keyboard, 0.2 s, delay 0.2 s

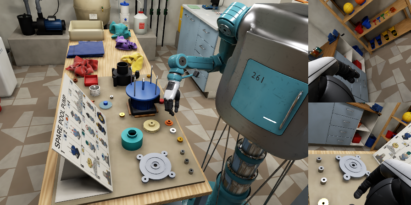R 133 589 742, 24 96 -15, -58 2 -82, 5, tips 16 32 123, 16 61 124, 6 44 73. L 354 359 93, 0 100 0, 80 0 60, 96, tips 15 12 123, 21 -106 124, 4 -106 125. Base. Camera 735, 4 59 81, 100 -7 0

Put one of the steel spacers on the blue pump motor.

R> d9 f25 s34 k1 q2 l1 z9 L> d1 s1
